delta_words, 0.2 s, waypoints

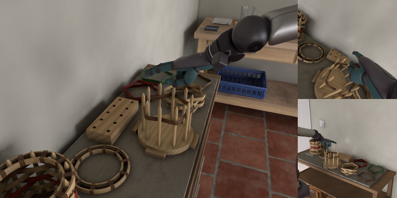R 86 329 575, -15 98 10, -86 -17 48, 51, tips 25 82 91, 27 143 97, 4 153 102, -9 34 65, -19 35 60. Base. Camera 525, 1 52 86, 100 -1 0

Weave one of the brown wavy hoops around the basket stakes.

R left 8 near 9 tipaway 1 cw 12 tipleft 1 open 1t500500501i500500500m500500501r500500499l501501500 B500500500
